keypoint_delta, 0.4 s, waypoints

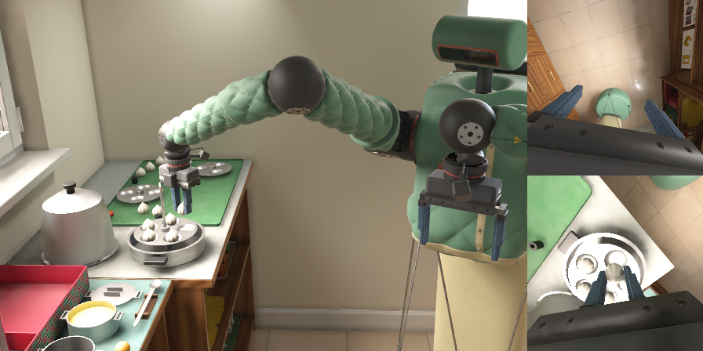R -257 702 1589, 0 100 0, 79 0 -62, 30. L 307 508 947, 0 100 0, -84 0 54, 110. Base. Camera 830, -2 36 93, 100 5 0

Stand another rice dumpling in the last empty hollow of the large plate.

R500544501503501497496501502 L500500500 B500500500
